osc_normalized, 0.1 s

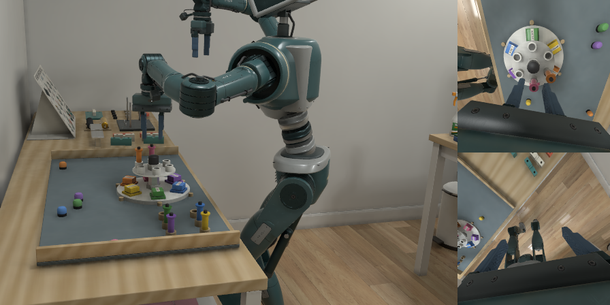R 379 -174 389, 0 0 -100, 0 -100 0, 110. L 335 331 185, -1 0 -100, 95 32 0, 36. Base. Camera -329 1688 557, 29 -92 -27, -95 -31 4

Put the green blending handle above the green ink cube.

[0.000, 0.000, 0.000, 0.000, 0.000, 0.000, -1.00, -0.078, 0.123, -0.020, 0.001, 0.000, 0.021, 0.29, 0.000, 0.000, 0.000]
